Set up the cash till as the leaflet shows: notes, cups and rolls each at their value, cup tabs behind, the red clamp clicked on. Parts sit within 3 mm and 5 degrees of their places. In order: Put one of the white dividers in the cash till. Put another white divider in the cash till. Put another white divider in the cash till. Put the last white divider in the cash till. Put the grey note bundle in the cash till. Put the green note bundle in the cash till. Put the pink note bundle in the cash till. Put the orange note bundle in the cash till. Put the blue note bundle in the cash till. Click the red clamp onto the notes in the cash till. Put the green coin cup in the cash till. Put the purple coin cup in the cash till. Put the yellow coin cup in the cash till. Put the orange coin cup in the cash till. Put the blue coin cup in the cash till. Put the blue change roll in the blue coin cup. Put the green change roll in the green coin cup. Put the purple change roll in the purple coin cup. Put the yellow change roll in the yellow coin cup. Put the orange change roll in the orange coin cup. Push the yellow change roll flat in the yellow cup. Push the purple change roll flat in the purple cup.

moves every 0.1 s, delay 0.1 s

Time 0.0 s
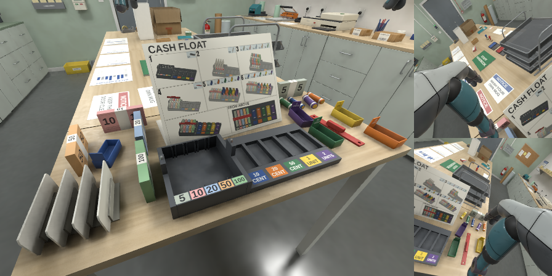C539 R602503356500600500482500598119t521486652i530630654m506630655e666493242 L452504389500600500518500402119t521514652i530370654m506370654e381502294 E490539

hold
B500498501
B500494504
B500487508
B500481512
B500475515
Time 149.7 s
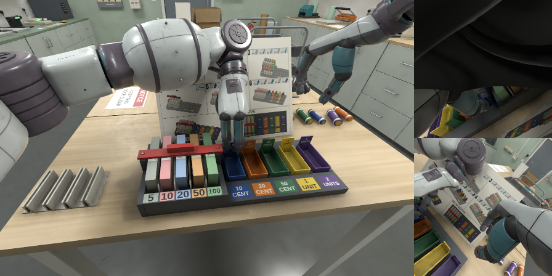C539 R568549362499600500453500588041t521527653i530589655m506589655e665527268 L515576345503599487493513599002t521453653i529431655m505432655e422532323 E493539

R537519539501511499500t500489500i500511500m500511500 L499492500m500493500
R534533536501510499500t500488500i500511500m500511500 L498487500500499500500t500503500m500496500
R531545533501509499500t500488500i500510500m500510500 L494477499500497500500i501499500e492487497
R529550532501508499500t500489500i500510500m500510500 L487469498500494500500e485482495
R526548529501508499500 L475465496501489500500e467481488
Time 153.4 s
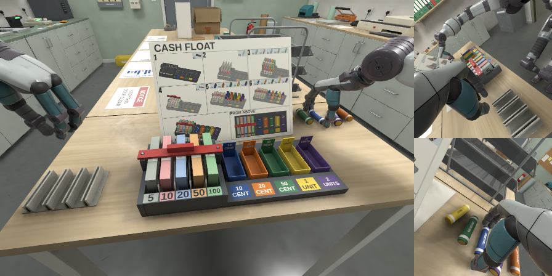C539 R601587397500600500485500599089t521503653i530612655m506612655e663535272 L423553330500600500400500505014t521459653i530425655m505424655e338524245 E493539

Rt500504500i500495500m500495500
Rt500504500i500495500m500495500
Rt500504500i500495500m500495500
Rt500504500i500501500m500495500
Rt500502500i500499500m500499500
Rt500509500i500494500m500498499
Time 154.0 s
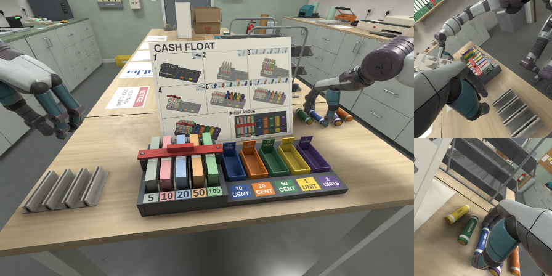C539 R601587397500600500485500599078t521508653i530606655m506605655e663535272 L423553330500600500400500505014t521459653i530425655m505424655e338524245 E493539

Rt501516500i500489500m500495499
Rt501518500i500489500m500494499
R500499500t501519499i500488499m500492499
R500495498500499500500t501518499
R500488495500496500500
R499479486500489500500m500493499
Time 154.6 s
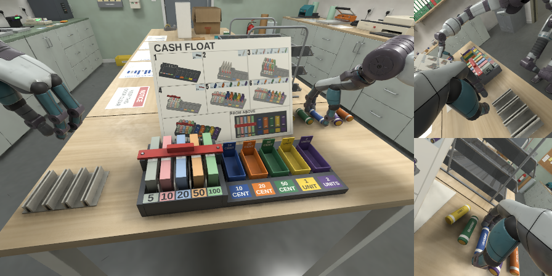C539 R601585397500600500484500599075t521509654i530604655m506604654e663535271 L423553330500600500400500505014t521459653i530425655m505425655e338524244 E493539

R499473475500480500500
R499476463500470500500
R499485455500463500500
R498500454499461501500e510501476
R498511458499464501500e507501481
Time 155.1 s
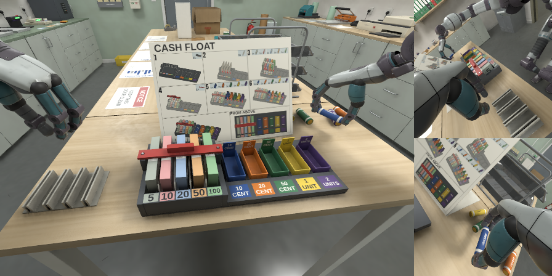C539 R601576380501600501439500579075t522509654i530604654m506604654e668535261 L423553330500600500400500505014t521459653i530425655m505425655e338524245 E493539

R499515469499473501500
R499513479499482501500
R499507489498491500500 L500500500
R500502497
hold
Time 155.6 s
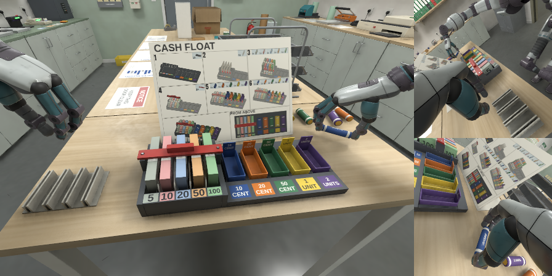C539 R600581367500600501415500552075t522509654i530604654m506604654e670536254 L423553330500600500400500505014t521459653i530425655m505425655e338524245 E493539

hold
R500505500
R499511500
R499513501
R500510501
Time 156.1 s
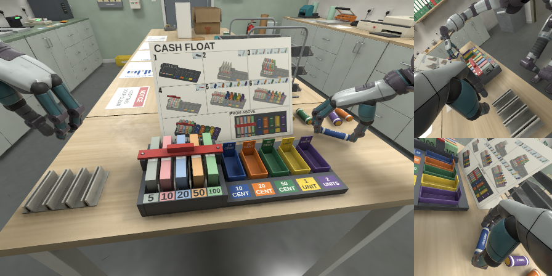C539 R600585367500600500415501552075t522509654i530604654m506604654e670536255 L423553330500600500400500505014t521459653i530425655m505425655e338524245 E493539

R500505500
hold
hold
hold
R500501500t500509500i500494500m500497500 L500495500
Rt500501500i500500501m500499500 L500490500
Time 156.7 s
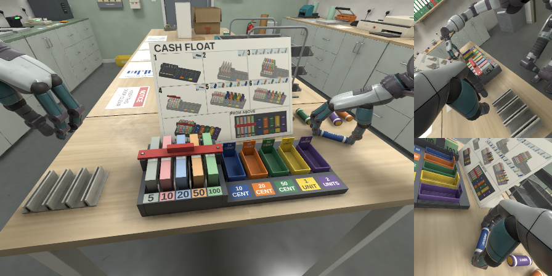C539 R600587367500600500415500552075t522509654i530604654m506604654e670537255 L423553330500600500400500505014t521459653i530425655m505425655e338524245 E493539

Rt500499500i500501500m500501500 L500488500
Rm500501500 L500490500
R500500500t500499500i500501499m500501500 L500494500
R500499500i500501500m500501500
R500498500t500495500i500505500m500506500
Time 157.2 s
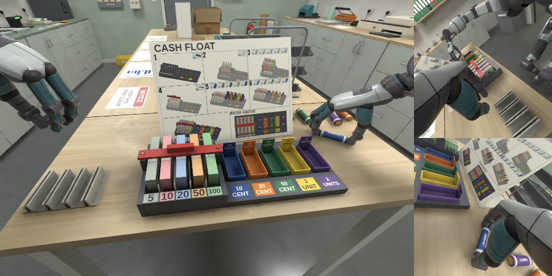C539 R600587367500600500415500552079t521507653i530606654m506606655e670537255 L423549329500600500400500506014t521459653i530425655m505425655e338523245 E493539

R500496500t500495500i500506500m500506500
R500491500t500497500
R500484500
R500471500t500501500
R500460500
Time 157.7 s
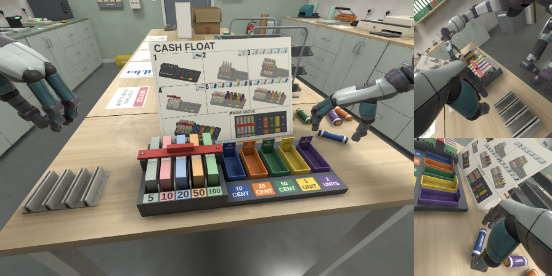C539 R600581367500600500415500552089t521503653i530612654m506612655e670536255 L423549329500600500400500505014t521459653i530425655m505425655e338523245 E493539

R499453500
R499451500
R499452500e496488509 Le501500500
R500457500
R500467500
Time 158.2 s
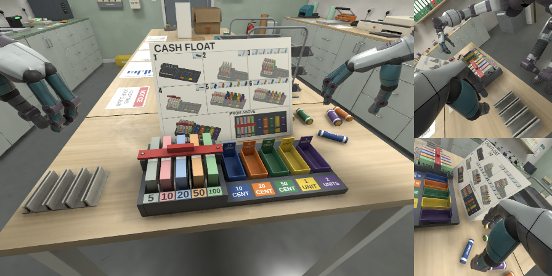C539 R600556367500600500415500552089t521503653i530612654m506612655e669533258 L423549329500600500400500506014t521459653i530425655m505424655e338523245 E493539

R500480500
R500490500
hold
R500500500
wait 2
B499499500
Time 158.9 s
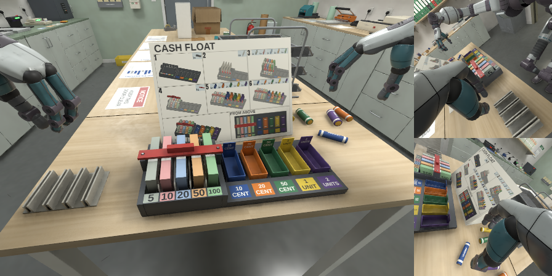C539 R600549367500600500415501552089t521503653i530612654m506612655e668530261 L423549329500600500400500505014t521459653i530425655m505425655e338523245 E493539

B498496500
B496491500
B495487500
B493484500
B492481500
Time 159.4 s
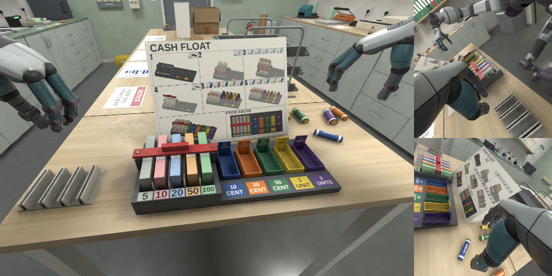C539 R600549367501600500415501552089t521503653i530612654m506612655e667530261 L423549329500600500400500505014t521459653i530425655m505425655e337523246 E493539

B490478500
B489475500
L501499500 B488472500
B487469500
B486467500
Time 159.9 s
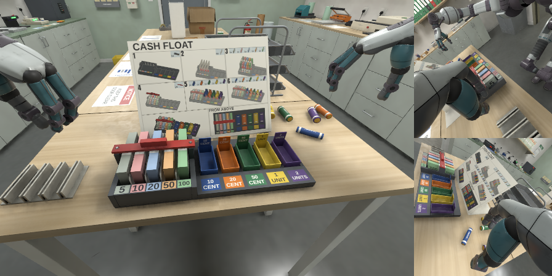C539 R600549367501600500415501552089t521503653i530612654m506612655e666530261 L423549330500600500400500505014t521459653i530425655m505425655e337523246 E493539

B485466501
B484464501
B483463500
B483462500
B483461500
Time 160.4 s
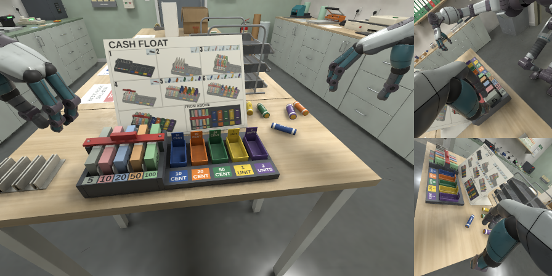C539 R600549367501600500415501552089t521503653i530612654m506612655e666530261 L423549330500600500400500505014t521459653i530425655m505425655e336523246 E493539

B483460500
B483461500
B483461500
B484462500
B484463500
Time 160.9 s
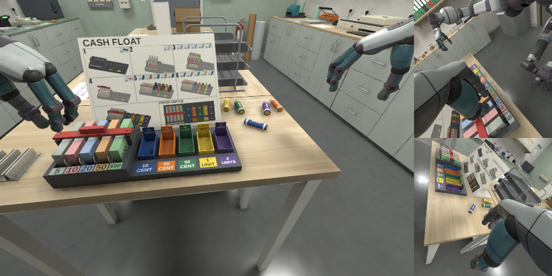C539 R600549367501600500415501552089t521503653i530612654m506612655e666530261 L423549330500600500400500505014t521459653i530425655m505425655e336523246 E493539

B484465500
B485466500
B486468500
B487470501
B488473501
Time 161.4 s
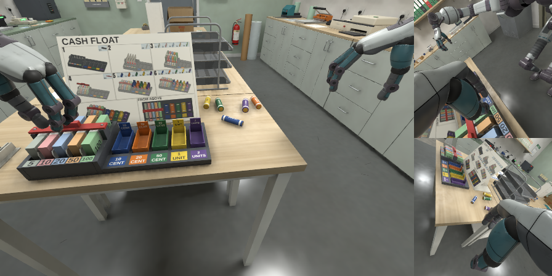C539 R600549367500600500415500552089t521503653i530612654m506612655e666530261 L423549330500600500400500505014t521459653i530425655m505424655e336523246 E493539

B490476500
B491479499
B492482500
B493485500
B495488500
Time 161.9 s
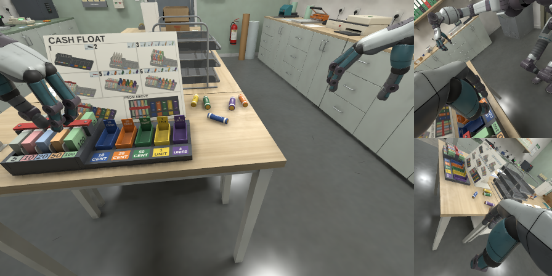C539 R600549367500600500415500552089t521503653i530612654m506612655e667530261 L423549330500600500400500505014t521459653i530425655m505425655e337523246 E493539

B497492500
hold
hold
hold
hold
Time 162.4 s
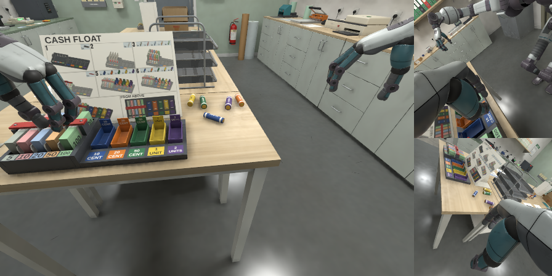C539 R600549367500600500415500552089t521503653i530612654m506612655e668530261 L423549330500600500400500505014t521459653i530425655m505425655e338523245 E493539

hold
hold
hold
hold
L506502505500498500500t500502501i500498500m500498500
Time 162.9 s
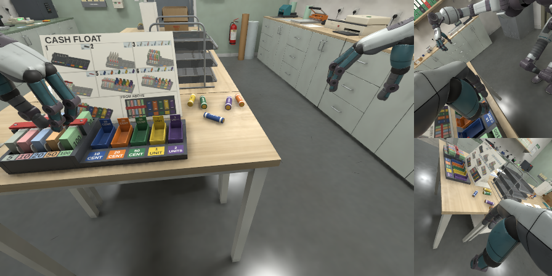C539 R600549367500600500415501552089t521503653i530612654m506612655e668530261 L423549330500600500400500505014t521459653i530425655m505425655e338523246 E493539

L515505511500495500500t500506501i500494500m500495500
L528509519500491500500t500508500i500492500m500492500
L538512527500487499500e511495525
L545514532500484499500e514494530
L549515535501483499500e517492533
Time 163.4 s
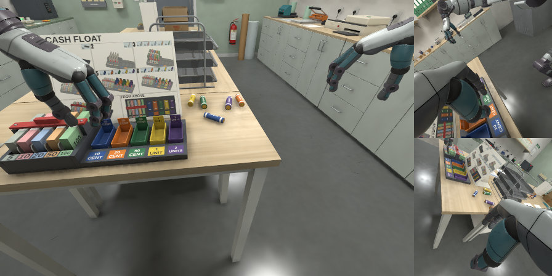C539 R600549367501600500415501552089t521503653i530612654m506612655e668530261 L436553339500600499401500490030t521467653i530417655m505417655e341522253 E493539

L551516536502483499500e520491535
L551516537502482499500e522492536
L551517536502482499500e524492536
L552516536502482498500e527490536
L552516536502482499500e532488538
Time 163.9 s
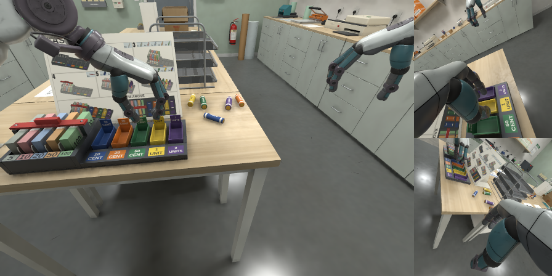C539 R600549367501600500415501552089t521503653i530612654m506612655e668530261 L463562359501600499409500458031t521467653i530417655m505416655e353517273 E493539

L552516537502482499500e536485538
L552516537502483499500e539484537
L551517536503483499500
L551517536503482499500
L550517536502482499500e548490534
